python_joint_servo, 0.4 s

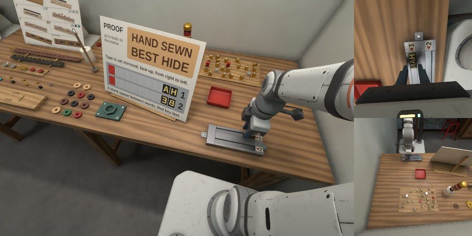R joints -1 -10 142 0 48 88, 329 6 49, 0 0 -100, -100 -5 0, 26. Torso joints 362. Base. Camera -8 170 541, 54 16 -83, 29 -96 0
arm.servo_j([-0.021, -0.171, 2.476, 0.001, 0.837, 1.542])
arm.gripper.move(0.026)
torso.move(0.362)
base.move(0.000, 0.000, 0.000)

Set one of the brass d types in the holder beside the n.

arm.servo_j([-0.035, -0.030, 2.282, 0.001, 0.889, 1.678])
